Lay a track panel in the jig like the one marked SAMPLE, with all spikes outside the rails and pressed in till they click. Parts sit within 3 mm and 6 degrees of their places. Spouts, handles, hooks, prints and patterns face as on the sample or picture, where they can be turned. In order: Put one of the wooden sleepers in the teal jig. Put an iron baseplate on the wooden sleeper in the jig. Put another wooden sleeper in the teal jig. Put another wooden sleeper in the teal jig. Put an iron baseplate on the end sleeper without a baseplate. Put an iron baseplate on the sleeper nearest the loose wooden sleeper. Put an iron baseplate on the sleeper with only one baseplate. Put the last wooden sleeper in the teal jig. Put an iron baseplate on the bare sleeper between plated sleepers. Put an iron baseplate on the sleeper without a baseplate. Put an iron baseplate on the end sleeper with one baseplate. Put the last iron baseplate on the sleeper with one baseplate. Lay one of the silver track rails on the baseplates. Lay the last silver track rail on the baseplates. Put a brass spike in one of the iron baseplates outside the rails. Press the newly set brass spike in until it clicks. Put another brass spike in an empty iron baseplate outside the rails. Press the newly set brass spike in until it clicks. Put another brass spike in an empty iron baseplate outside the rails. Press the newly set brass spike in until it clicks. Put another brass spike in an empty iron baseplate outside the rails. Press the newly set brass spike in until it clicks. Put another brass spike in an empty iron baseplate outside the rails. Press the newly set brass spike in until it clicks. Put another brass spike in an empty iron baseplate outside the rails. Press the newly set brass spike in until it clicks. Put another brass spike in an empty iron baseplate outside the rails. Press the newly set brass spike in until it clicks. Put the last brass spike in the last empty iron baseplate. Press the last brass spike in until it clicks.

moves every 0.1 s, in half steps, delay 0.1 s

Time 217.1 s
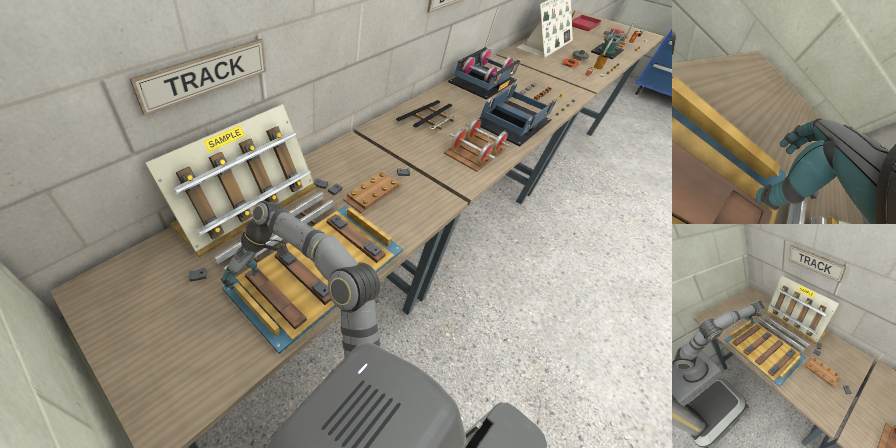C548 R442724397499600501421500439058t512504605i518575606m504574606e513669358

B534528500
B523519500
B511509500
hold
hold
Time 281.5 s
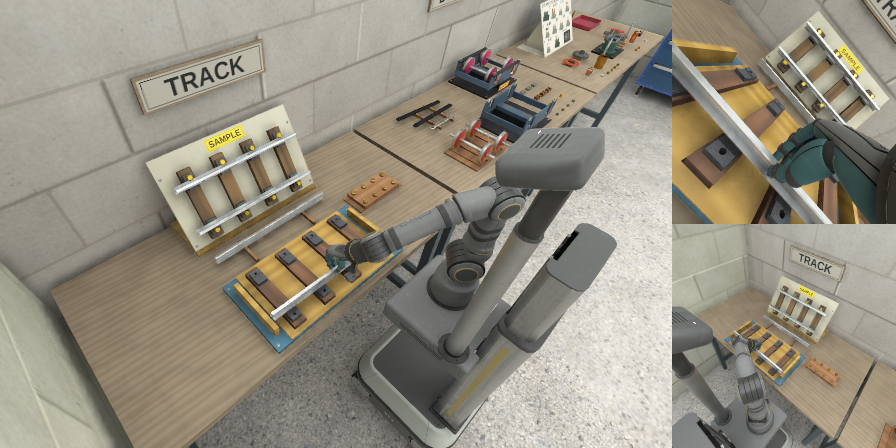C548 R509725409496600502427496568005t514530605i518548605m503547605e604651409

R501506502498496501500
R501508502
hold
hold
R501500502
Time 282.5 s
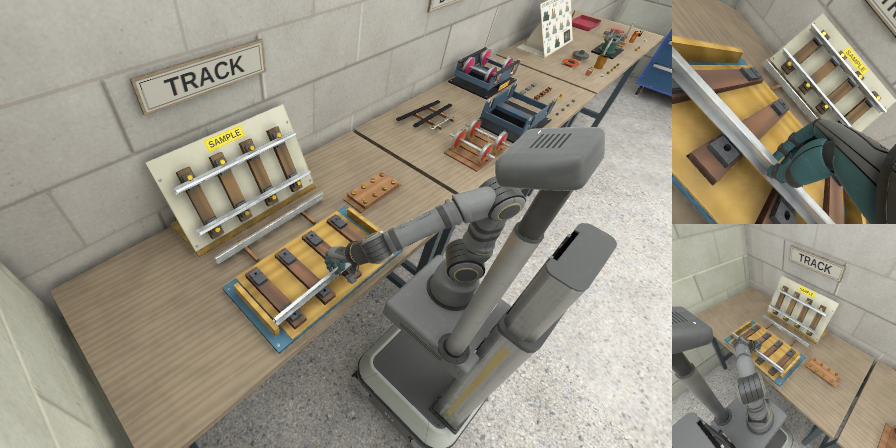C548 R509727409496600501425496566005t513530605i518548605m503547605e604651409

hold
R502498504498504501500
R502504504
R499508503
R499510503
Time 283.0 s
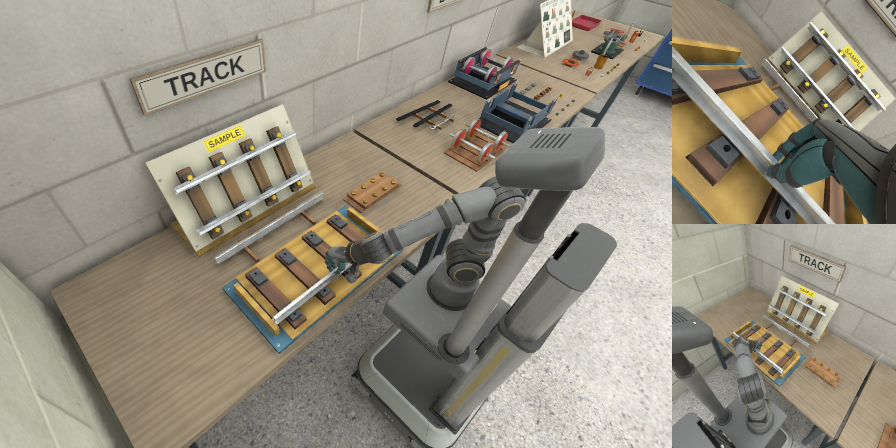C548 R509727409495600500426496567005t513530605i518548605m503547605e604651409

hold
R501500502
R501500502
hold
hold
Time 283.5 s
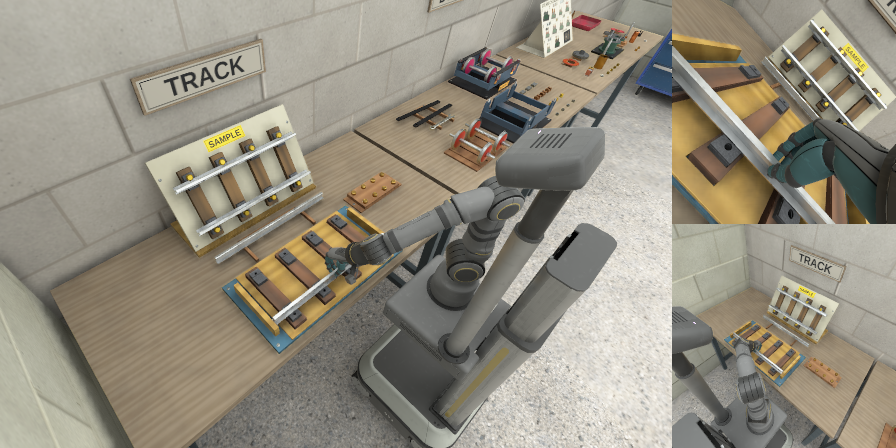C548 R509728409495600500426496568005t513530605i518548605m503547605e603651409

Rt500507498i499496499m500498499
Rt500501500i500499500m500499500
Rt500499500i500501500m500501500
Rt500498500i500501500m500502500
Rt500498500i500502500m500502500
Rt500498500i500503500m500503500
Rt500492500i500508500m500508500
Rt500493500
Rt500495499
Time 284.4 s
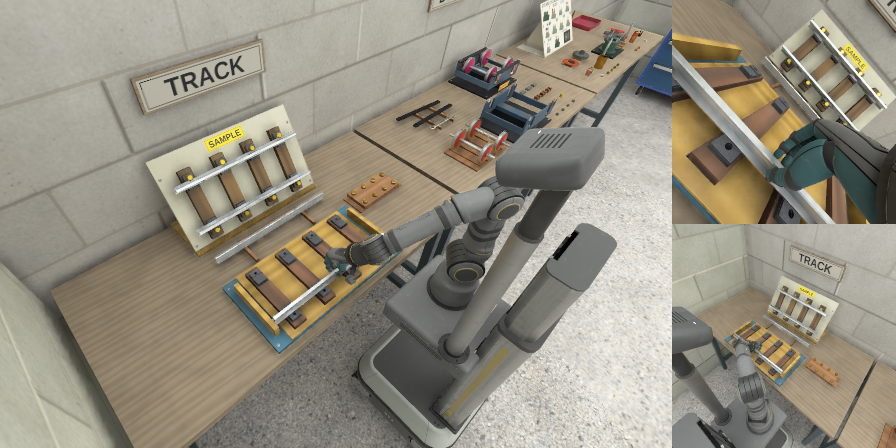C548 R509728409495600500426496568017t513524605i518554606m503554605e603651409

hold
Rm501501500
hold
R501496502t499500500
R501488502
R497478506
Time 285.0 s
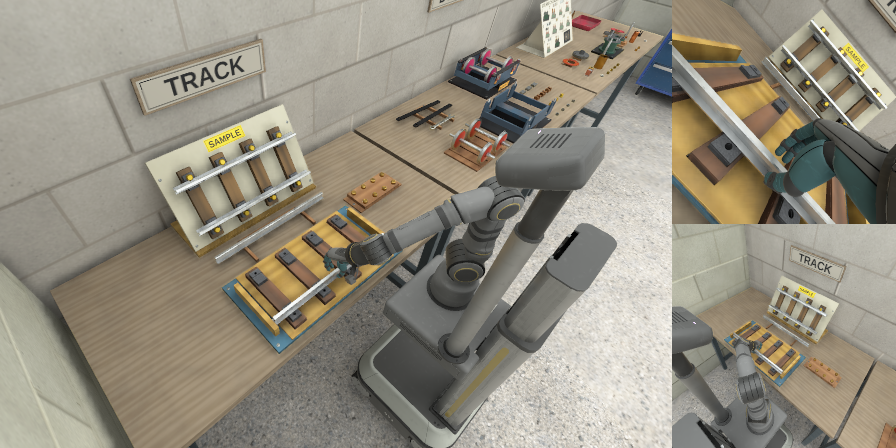C548 R509728409495600500426496568024t513521604i518558606m504558605e603651409

R491468512
R473468531
R449476556500502500500
R425486580
R410492598502504499500
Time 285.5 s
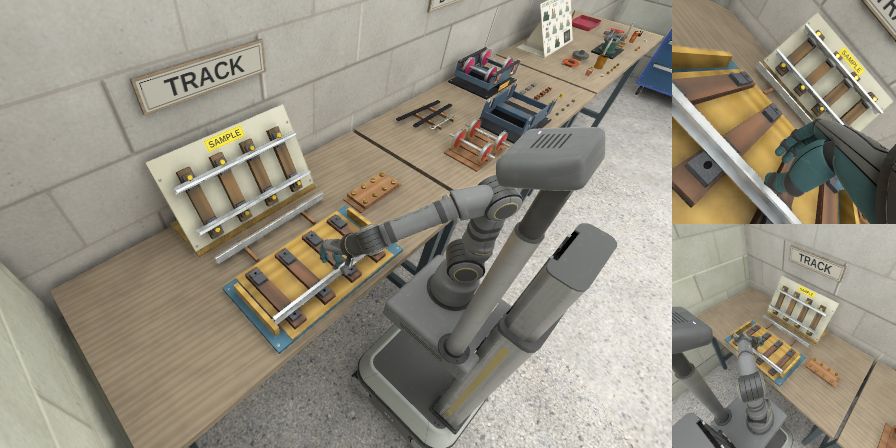C548 R504723414495600500427496568024t512521604i518558606m504558605e602651410

R403494606502504499500
R401496607502504499500
R401498610502504499500
R400500608
R400502608503504501500
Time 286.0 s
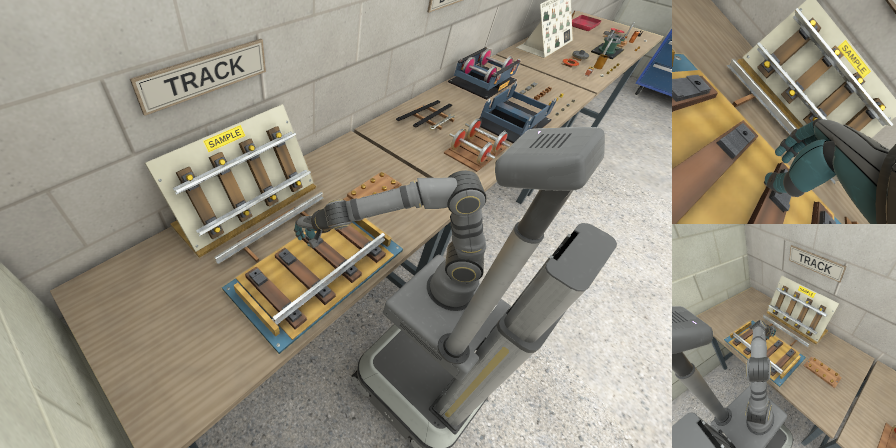C548 R485722435497600501428497570024t512521604i518558606m504558605e584654416

R400504608
R401510607503504501500
R404518603
R419528586
R443536561501502502500
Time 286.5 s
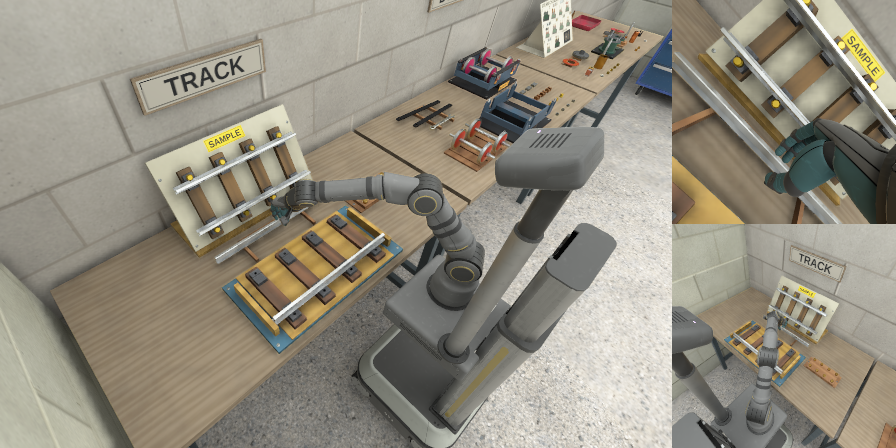C548 R465724456498600502430497571024t512521604i518558606m504558605e565665425

R466534534
hold
hold
hold
R501500502500500500500
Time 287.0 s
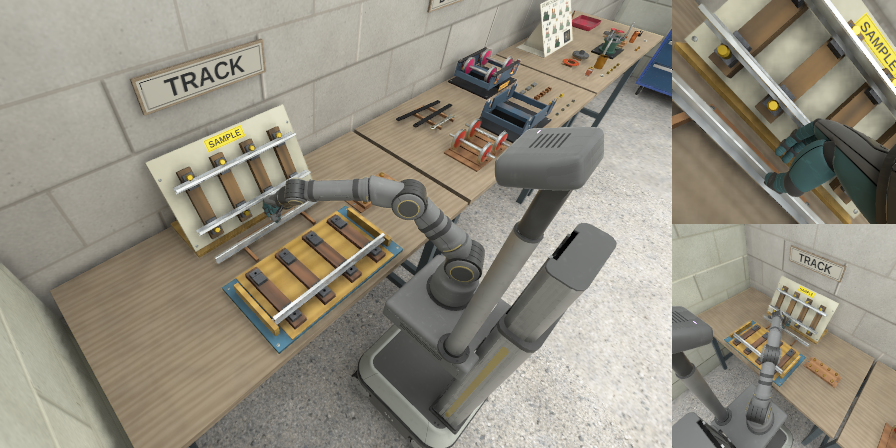C548 R459729462497600503431496572024t512521604i518558606m504558605e557673429

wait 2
R500514500
R500528500500502500500
R500534500
R501528502
hold
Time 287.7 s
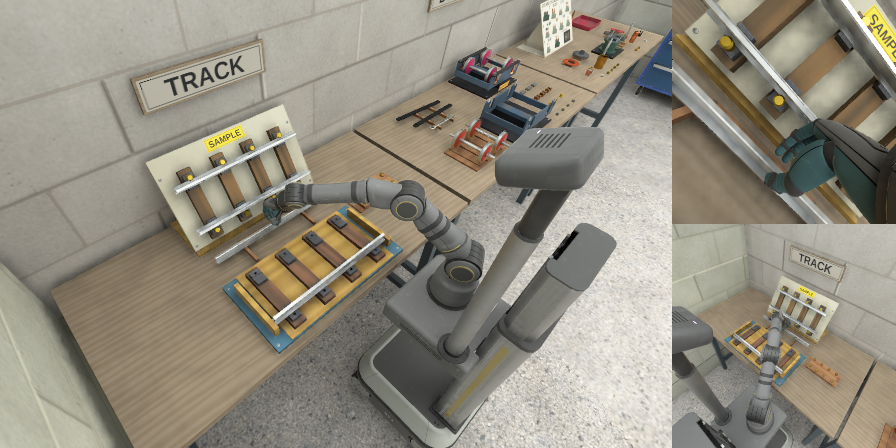C548 R458733462498600503431496572024t512521604i518558606m504558605e556674429

hold
hold
hold
Rt500503500i500496500m500497500
Rt500505500i500493500m500495500
hold
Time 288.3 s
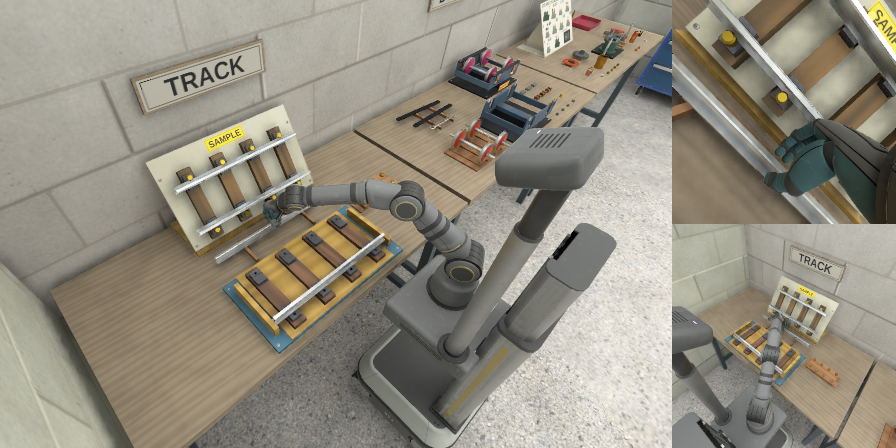C548 R458734462498600503431496572022t512522604i518556606m504556605e556674429

Rt500504500i500493499m500495500
Rt500504500i500493499m500495500
Rt500504500i500494500m500495500
Rt500504500i500495500m500495500
Rt500499500i500501500m500495500
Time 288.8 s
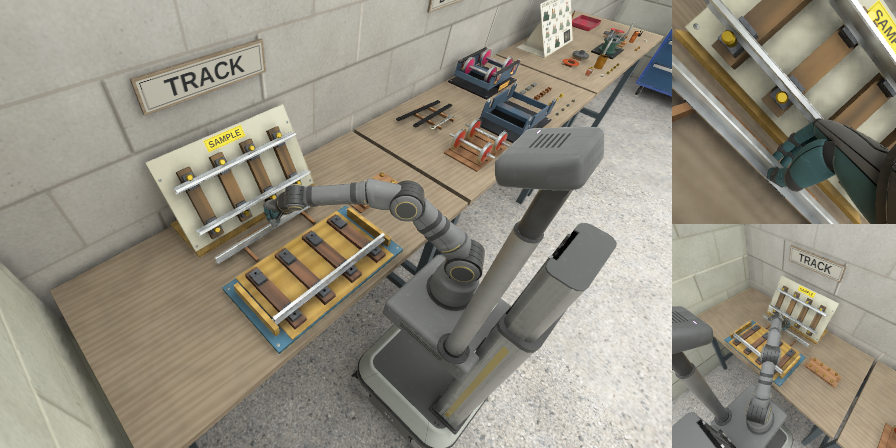C548 R458734462498600503431496572008t513527605i518548606m504549605e556674429

Rt500499500
Rt501506498i499494498m500499499
Rt501513496i499490497m500498498
Rt502517494i499488496m500497497
Rt501515495i499490496
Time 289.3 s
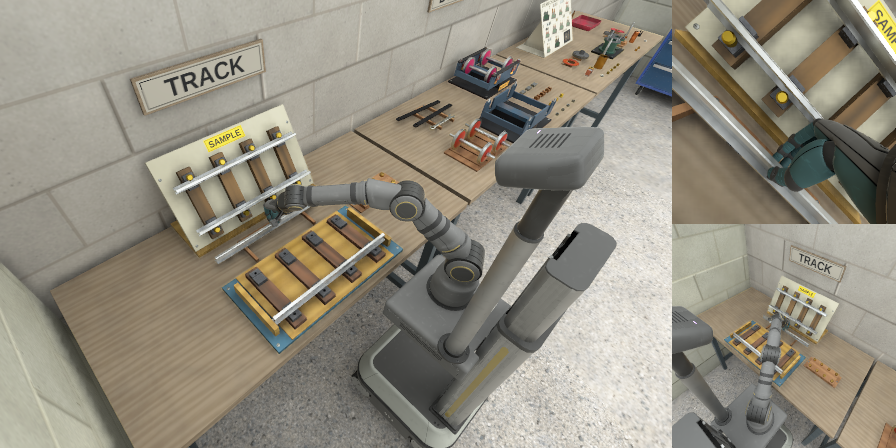C548 R458734462498600503431496572005t513528604i518546606m504547605e556674429

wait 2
R501494502m500497499
R501488502
R501480502
R502474499
R510470492
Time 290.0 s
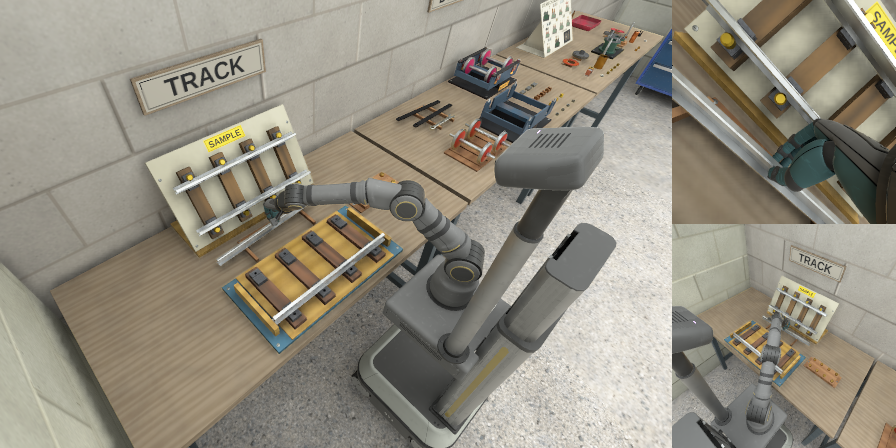C548 R458733462498600503431496573005t512528604i518546605m504547605e556674429

R520470482
R534472467
R547476456e544454485
R558476443
R565478436
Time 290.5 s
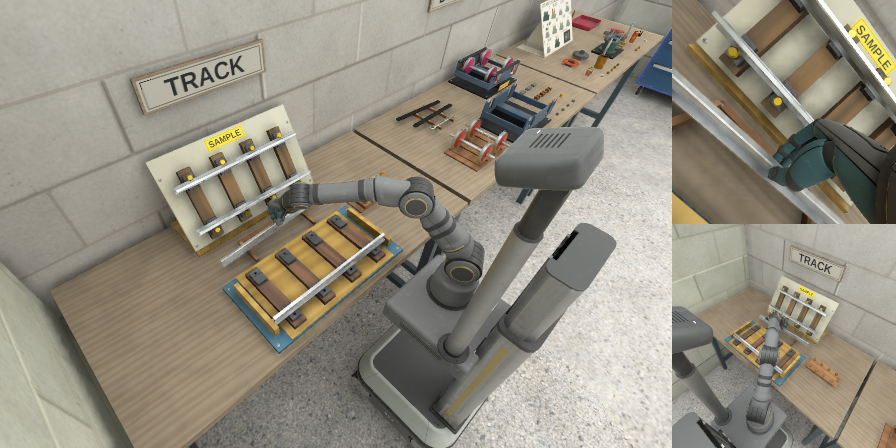C548 R464728457497600503431496572005t512528604i518546605m504547605e560669427

R570476432
R572476431
R567478436
R560480439
R552484449
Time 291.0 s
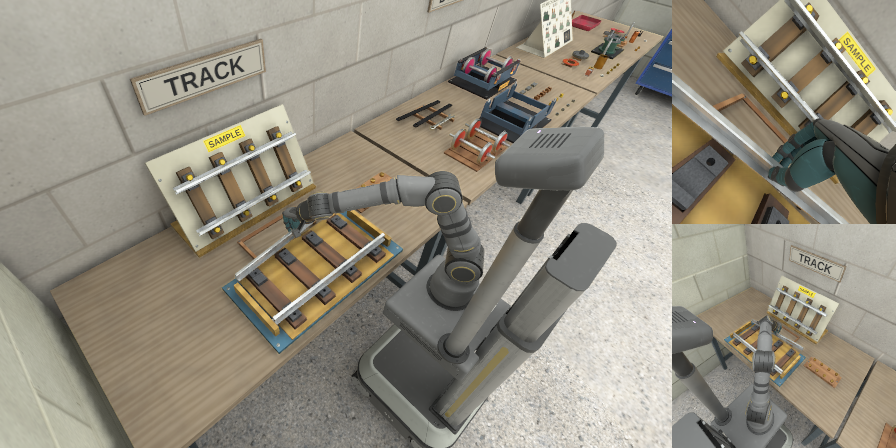C548 R477724443497600503431496572005t512528604i518546605m504547605e573658420

R543486458
R532494471
R520502482
R510506492
hold
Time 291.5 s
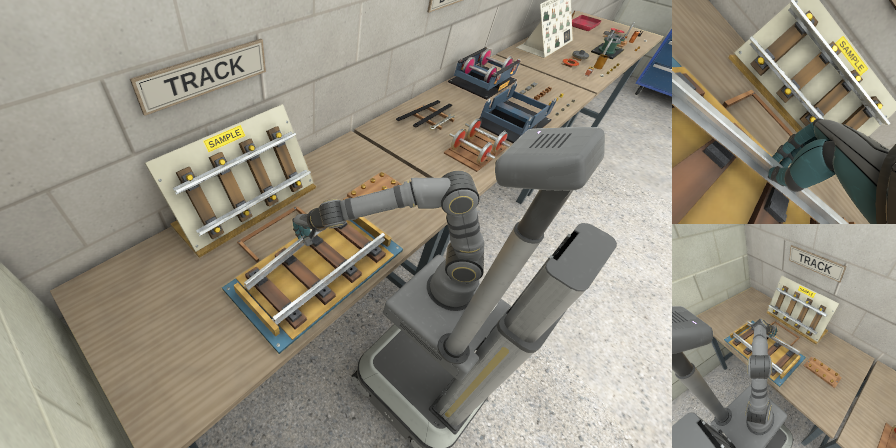C548 R484723436497600503431496573005t512528604i518546605m504547605e581655417

hold
hold
Rt503514495
R501500502498502501500
R501504502498504501500
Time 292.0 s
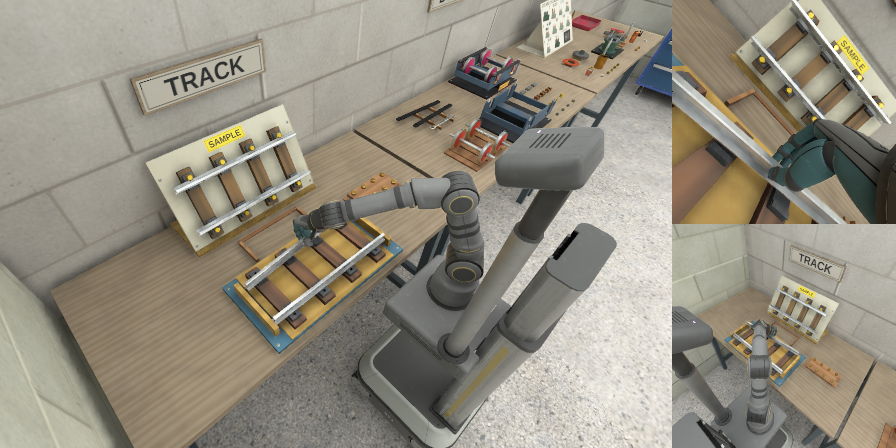C548 R484723435498600503431496572005t512528604i518546605m504547605e581655417

R501506502496506502500
R499508503497506504500
R499508503497508504500
R499506503
R501504502498506501500
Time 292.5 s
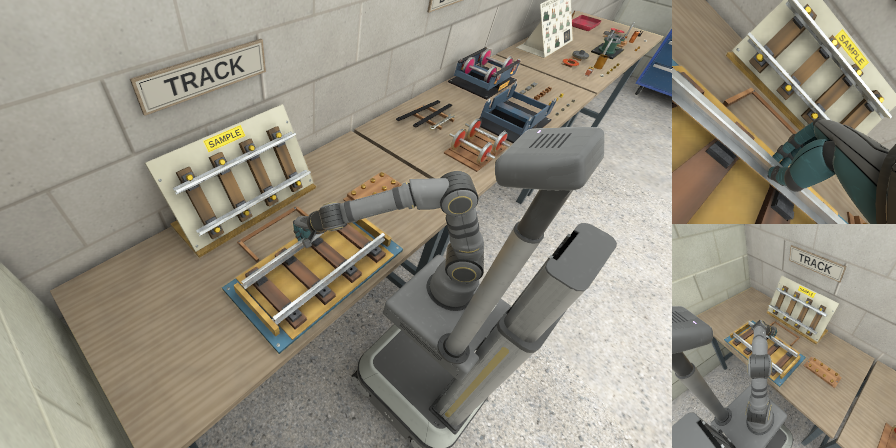C548 R484725435496600501434496575005t512529604i518546605m504547605e580655417

R502506504
R502508504
R501508502
hold
hold
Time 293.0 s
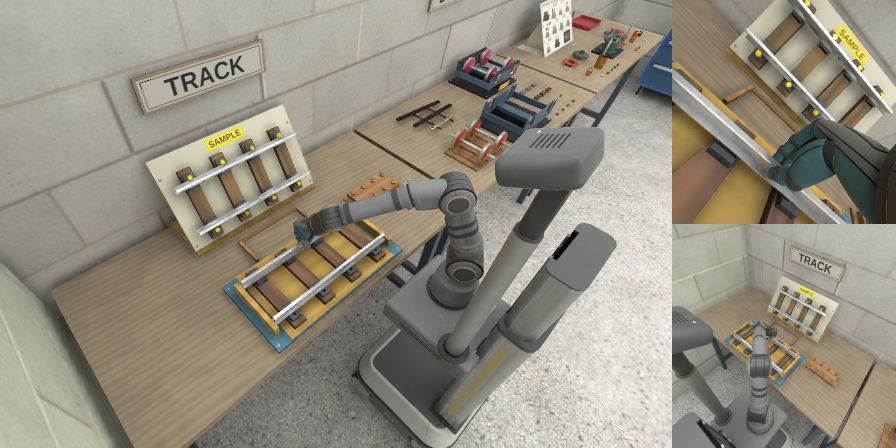C548 R484727435496600501436497577005t512529604i518546605m504547605e579655417

hold
hold
R499496503498498501500
hold
R500498504
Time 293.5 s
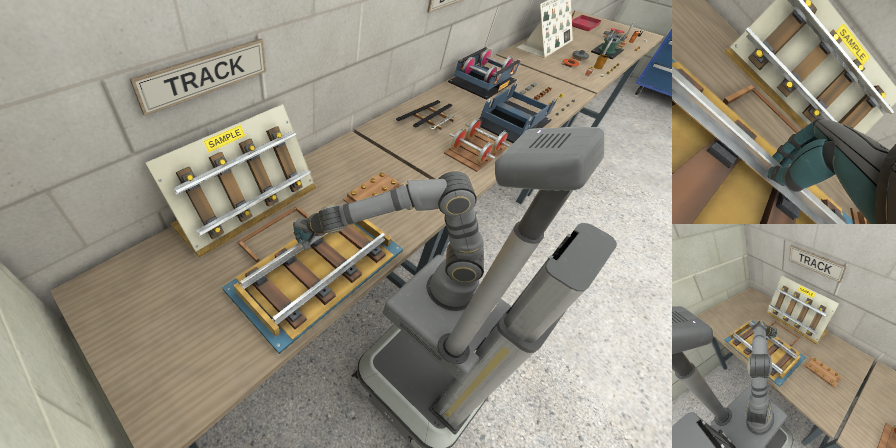C548 R484727435496600500436497576005t512529604i518546605m504547605e579655417

R502504504
R501508502
R501508502
hold
hold
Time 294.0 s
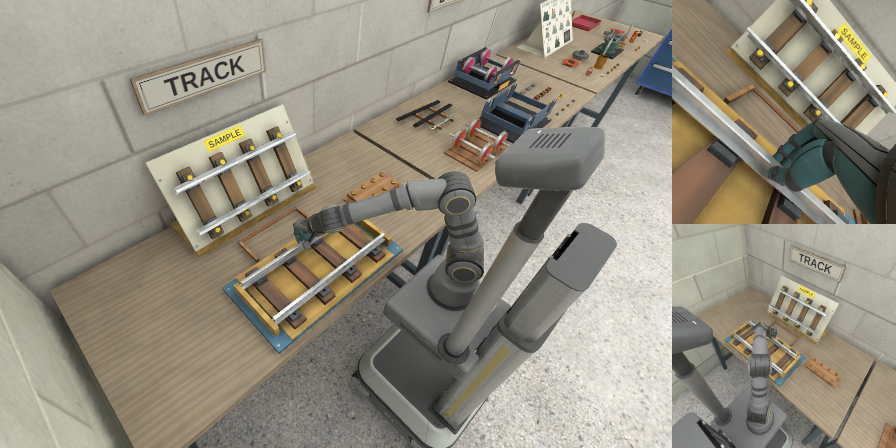C548 R484728435495600500435497576005t512529604i518546605m504547605e579655417

hold
R501496502
R501492502
R501490502500498500500
R501492502502498499500
hold
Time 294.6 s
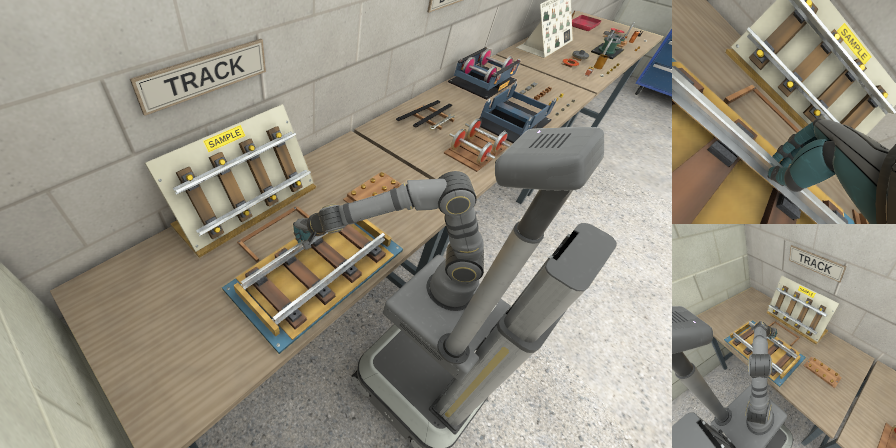C548 R484727436495600500435497576005t512529604i518546605m504547605e580655417

R500498500
R500504500
R500508500
R503508501
hold
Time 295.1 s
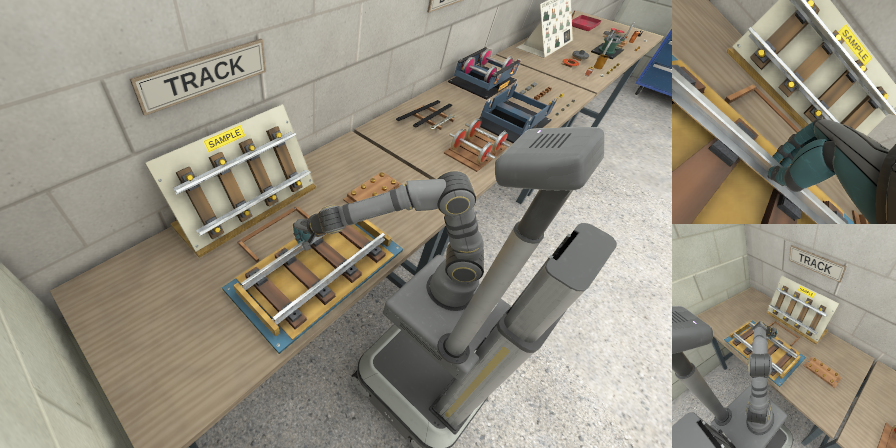C548 R484728435496600501435497576005t512529604i518546605m504547605e579655417

Rt502513496i499489496
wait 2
R501502502t501507498i500495498m500498499
R501500502t500501500i501500500m500501500
Rt500499500i500501500
Rt500499500i500502500m500502500
Rt500498500i500502500m500502500
Rt500498500i500503500m500503500
Rt501492499i500511499m500509500
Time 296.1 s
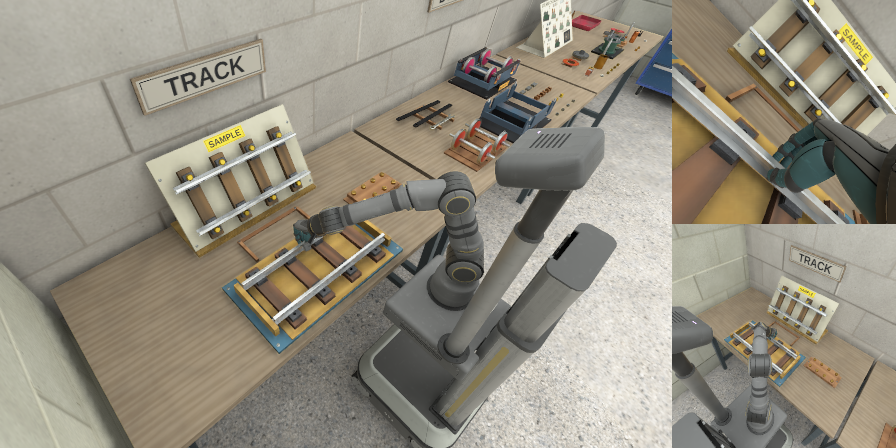C548 R484728435496600501435497576010t512526605i517548606m503549605e579655417

Rt501493500m500509500
Rt501496500i500508500
hold
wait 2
R501494502
R501488502
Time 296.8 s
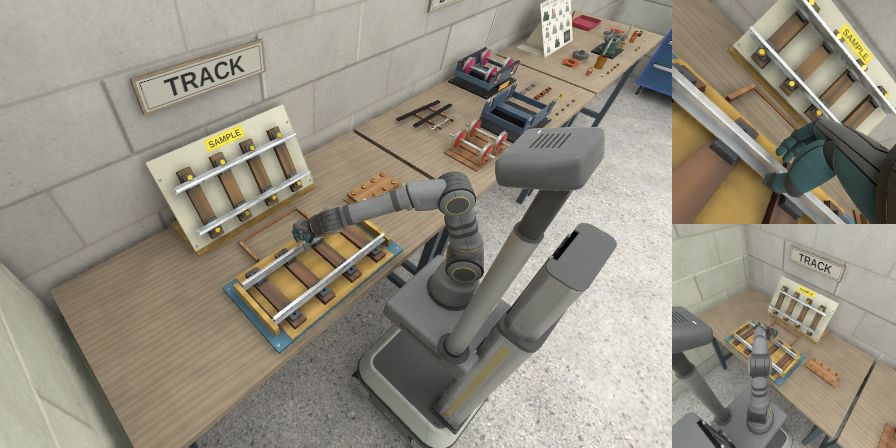C548 R484728435496600501435497576026t513520604i517559606m503559605e579655417

R501476502
R499464503
R499464503
R501476502
hold
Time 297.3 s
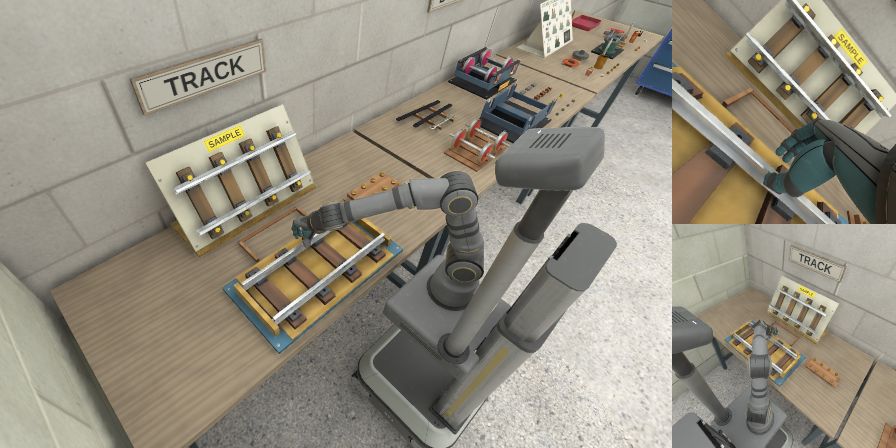C548 R484723435496600501435497576026t513520604i517559606m503559605e581655416

hold
hold
R501498502
Rt500497501i500505501m500497498
Rt500488502i499515502m500486489
Rt500477501i497524500m501478472
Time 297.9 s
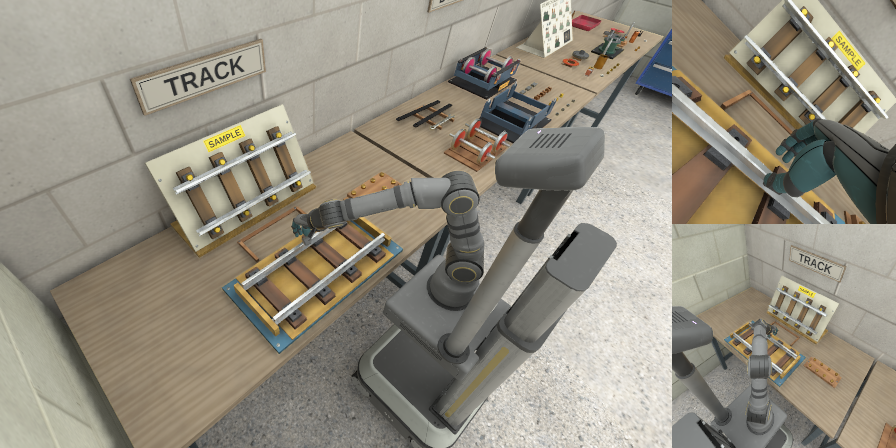C548 R484722435496600501435497576028t513519605i517561606m503557604e581655416

Rt500474498i496525497m502483467
Rt500480497m501492473
Ri498508497m501498483
hold
Rm500499495
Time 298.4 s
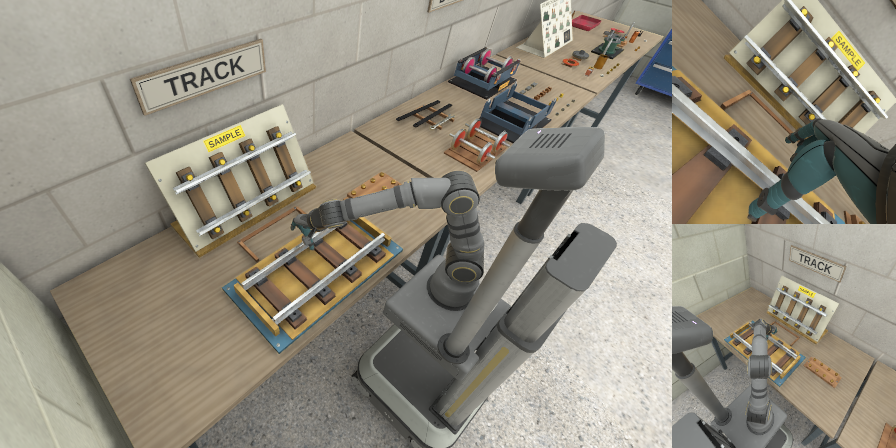C548 R484722435496600501435497576059t513491604i513587604m505537566e581655416

Rm500500498
R500496504500498500500t500507501i499496500
R502488512500496500500t500510497i499490493
R507482530500492500500t500513493i500489490
R514488563500484500500t500512488i500492489
R522498598502474499500t500511488i501493489
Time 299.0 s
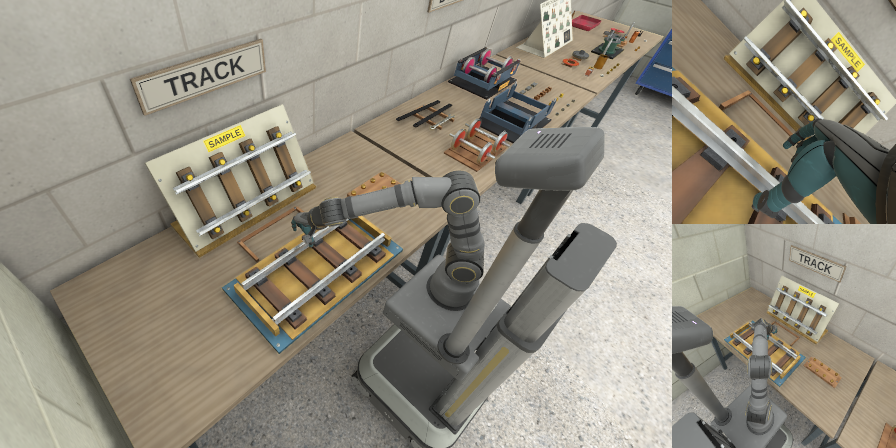C548 R484721437496600501433497574042t513500602i512574602m505536563e582655417

R528506621502468499500t501512492i501490494
R531508636501466502500t501511496i501490496
R533508639501464502500t500506499i500498499
R534508641501464502500t500503499i500498499m500500499
R538508639503462501500i500497500
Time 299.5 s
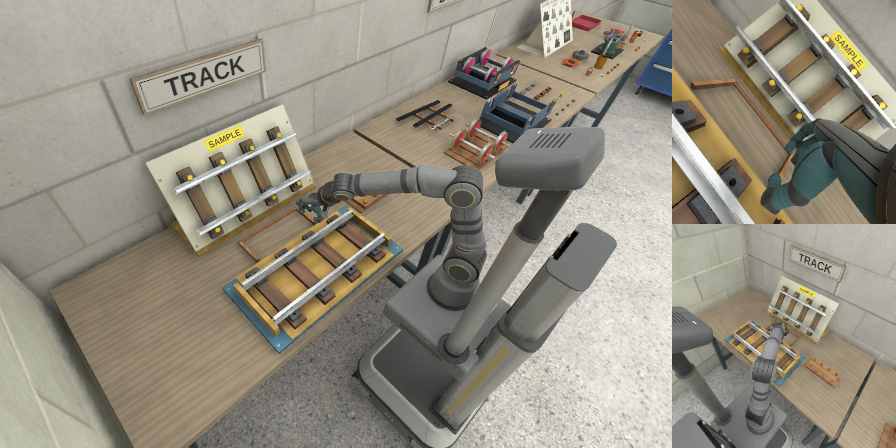C548 R490722462496600500418496557021t514516591i514563591m505536563e586654424

R541508637501462502500t500501500
R550510632501462502500t500502501i500497501
R558510630501462502500t500499500i500499500
R569510624503462501500t500503499i500496499m500500499
R579512619503462501500t500502500i500499500m500500501
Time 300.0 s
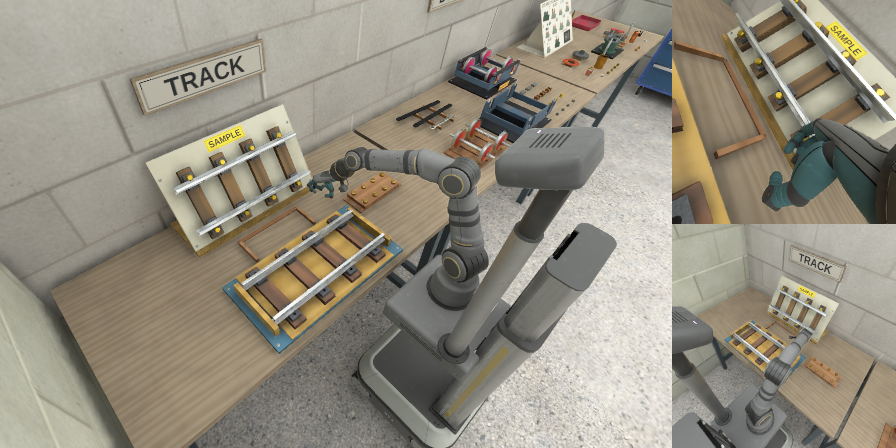C548 R498724486495600500407496536018t514518591i514560592m505536562e587657435

R589512611503462501500t500502500i500497500m500501500
R597512602501462502500i500501501m500500501
R606512592500462500500i500501500
R613512584500462500500
R618512577502462499500
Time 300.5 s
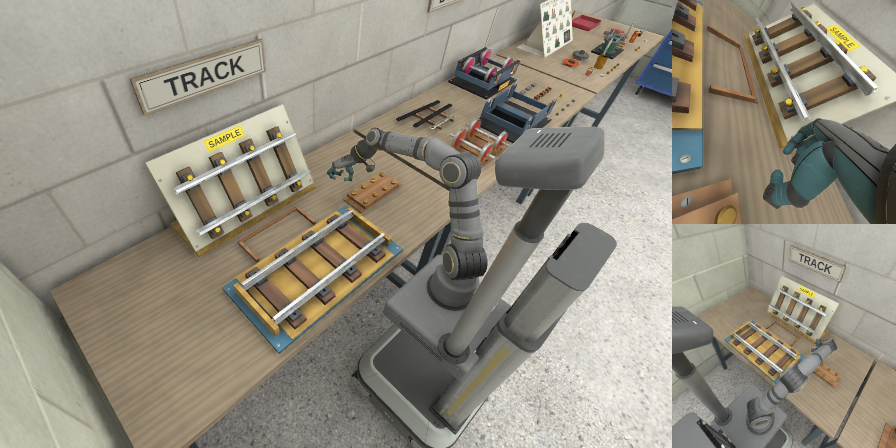C548 R516726508495600499401495511015t514520590i514558592m505537562e593663450

R622512572503462501500
R623514569503462501500
R622518568500464500500
R617522563500466500500
R603526555500470500500
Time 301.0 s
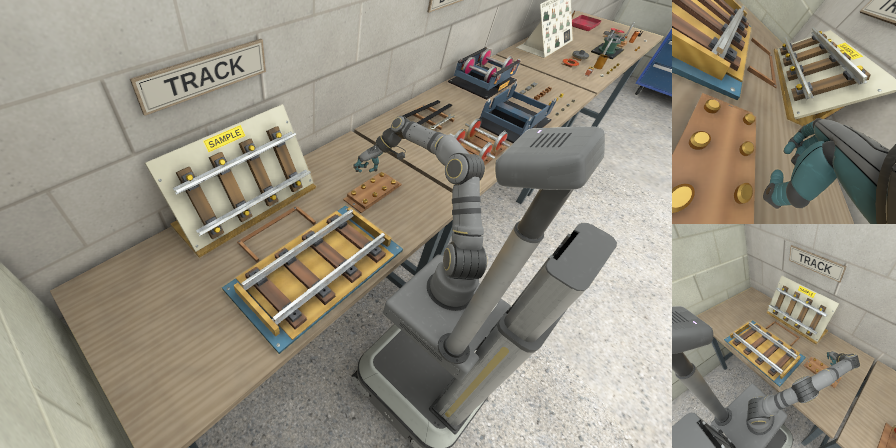C548 R541729523495600499401495484015t514520590i514559591m505537563e601672461

R577532540500476500500
R548532526500484500500
R523522513
hold
hold
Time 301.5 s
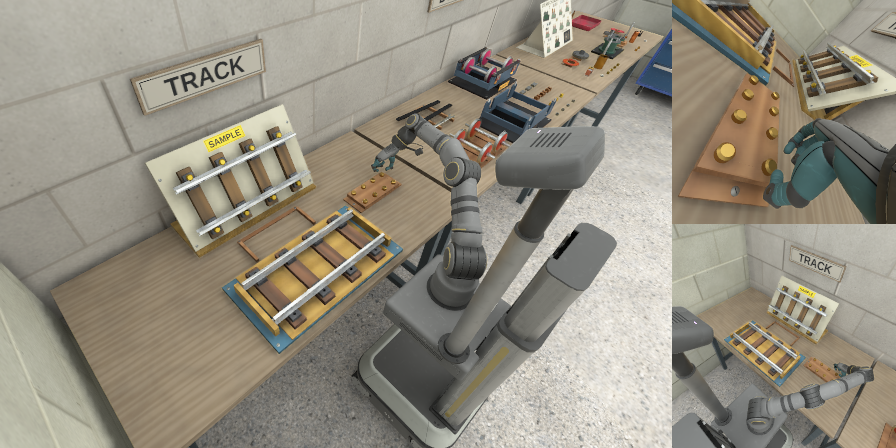C548 R556735531494600498405494469015t514520590i514559591m505537563e604683469

hold
hold
hold
R499500498
hold
R497500499
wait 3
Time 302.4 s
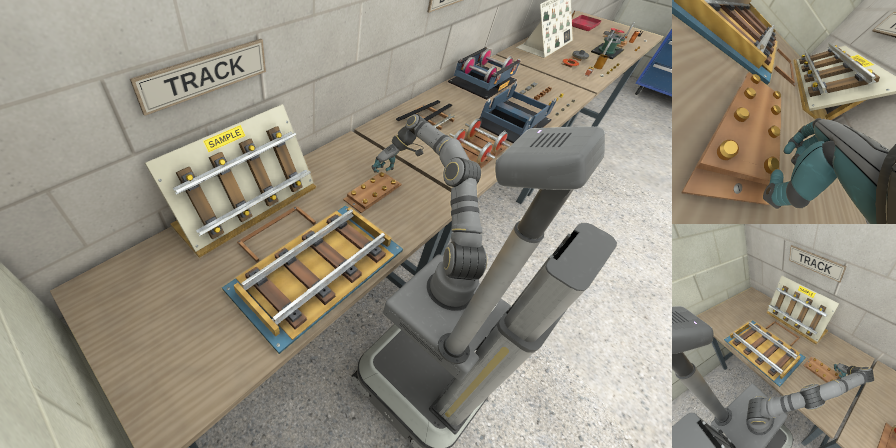C548 R556735531495600498405494468015t514520590i514559591m505537563e604683469

R501510497499498498500
R502520495501498497500
R502524495
R501522497
hold
hold
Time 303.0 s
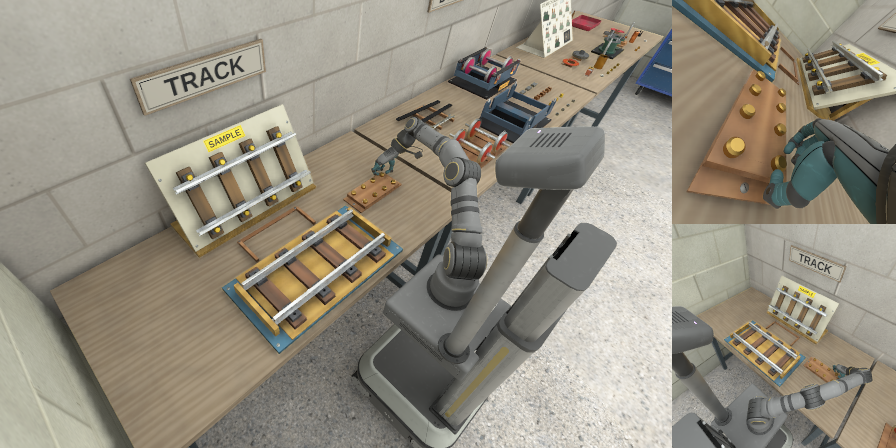C548 R556738531496600499406495468015t514520590i514559591m505537563e604683469

hold
hold
Rt501502500i500497500
Rt501505500i500495500
hold
Ri501495500
